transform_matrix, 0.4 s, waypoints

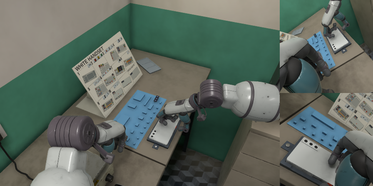R 544 -492 23, 0 3 -100, 100 2 0, 29, tips 24 24 135, 24 92 136, 9 54 92. L 641 -190 154, 0 0 -100, -2 100 0, 30, tips 21 -33 153, 30 -83 155, 6 -83 154. Base. Camera 368 145 786, 35 -66 -66, -88 -47 0
right matrix: -0.018 1.000 0.003 0.544 0.999 0.018 0.028 -0.492 0.028 0.003 -1.000 0.023; gripper: 0.029; thumb: 0.024 0.024 0.135; index: 0.024 0.092 0.136; middle: 0.009 0.054 0.092
left matrix: -1.000 -0.023 -0.001 0.641 -0.023 1.000 -0.002 -0.190 0.001 -0.002 -1.000 0.154; gripper: 0.030; thumb: 0.021 -0.033 0.153; index: 0.030 -0.083 0.155; middle: 0.006 -0.083 0.154
base: 0.000 0.000 0.000

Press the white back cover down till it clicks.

right matrix: -0.018 1.000 0.002 0.544 1.000 0.018 -0.001 -0.491 -0.001 0.002 -1.000 0.007; gripper: 0.027; thumb: 0.024 0.026 0.135; index: 0.024 0.090 0.135; middle: 0.009 0.054 0.089
left matrix: -1.000 -0.022 -0.001 0.641 -0.022 1.000 -0.002 -0.190 0.001 -0.002 -1.000 0.153; index: 0.030 -0.083 0.154
